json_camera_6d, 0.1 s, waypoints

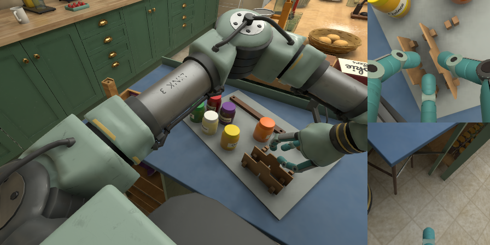R 506 322 136, -2 -20 98, 99 16 5, 142, tips 0 -82 147, 71 41 147, -71 41 147. L 263 78 488, -29 30 91, 82 -41 39, 23, tips 0 20 146, 17 -10 147, -17 -10 147. Base. Head 38 46. Camera 521, 0 -69 -72
{"right": {"position": [0.506, 0.322, 0.136], "rotation": [0.167, -0.966, -0.198, 0.986, 0.160, 0.052], "gripper": 0.142, "thumb": [0.000, -0.082, 0.147], "index": [0.071, 0.041, 0.147], "middle": [-0.071, 0.041, 0.147]}, "left": {"position": [0.263, 0.078, 0.488], "rotation": [-0.491, -0.862, 0.129, 0.822, -0.410, 0.395], "gripper": 0.023, "thumb": [0.000, 0.020, 0.146], "index": [0.017, -0.010, 0.147], "middle": [-0.017, -0.010, 0.147]}, "base": [0.000, 0.000, 0.000], "head": [0.659, 0.803]}

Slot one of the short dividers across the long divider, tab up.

{"right": {"position": [0.506, 0.321, 0.136], "rotation": [0.166, -0.966, -0.198, 0.986, 0.159, 0.051], "gripper": 0.142, "thumb": [0.000, -0.082, 0.147], "index": [0.071, 0.041, 0.147], "middle": [-0.071, 0.041, 0.147]}, "left": {"position": [0.262, 0.088, 0.499], "rotation": [-0.491, -0.862, 0.128, 0.822, -0.410, 0.395], "gripper": 0.023, "thumb": [0.000, 0.021, 0.146], "index": [0.017, -0.010, 0.146], "middle": [-0.016, -0.010, 0.146]}, "base": [0.000, 0.000, 0.000], "head": [0.645, 0.802]}
